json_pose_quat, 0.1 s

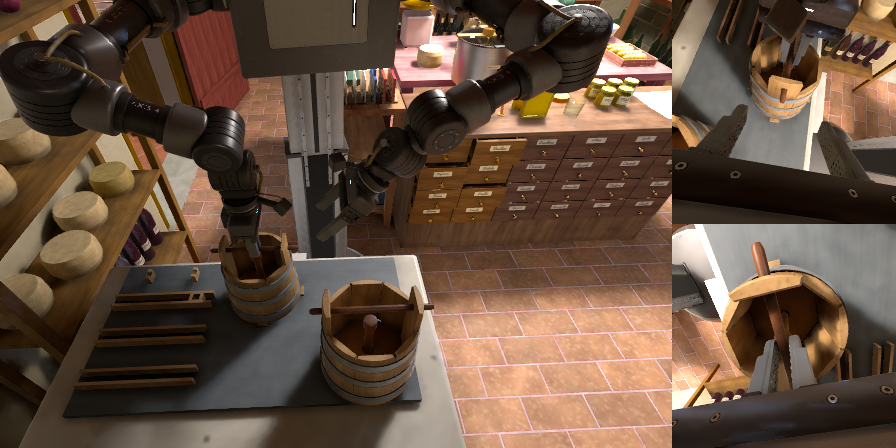R 419 -192 183, 1 2 -100, 99 -12 0, 14. L 438 -40 263, -8 -67 -74, -99 12 0, 80. Base. Camera 973 -92 774, -71 10 -70, 16 99 -1
{"right": {"position": [0.419, -0.192, 0.183], "rotation": [0.005, -0.747, -0.664, -0.007], "gripper": 0.014}, "left": {"position": [0.438, -0.040, 0.263], "rotation": [0.270, 0.618, -0.699, 0.239], "gripper": 0.080}, "base": [0.000, 0.000, 0.000]}

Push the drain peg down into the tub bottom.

{"right": {"position": [0.420, -0.192, 0.180], "rotation": [0.005, -0.747, -0.665, -0.007]}, "left": {"position": [0.437, -0.040, 0.263]}}
